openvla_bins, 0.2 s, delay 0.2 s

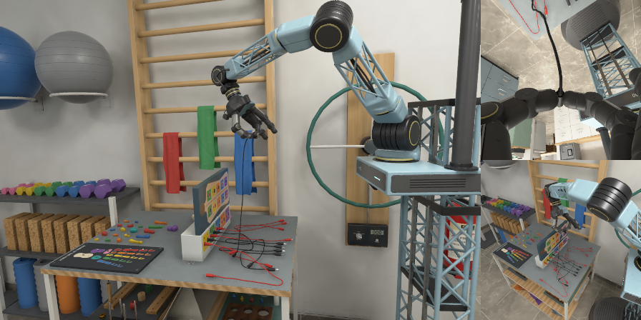R 50 -92 1186, 41 90 -13, 72 -23 66, 4, tips 0 -15 158, 30 96 175, 0 12 161, -30 95 176. Camera 1394, -4 -99 -15

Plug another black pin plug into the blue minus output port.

125 103 118 125 173 134 0 128 128 128 128 128 128 128 128 128 128 128 128
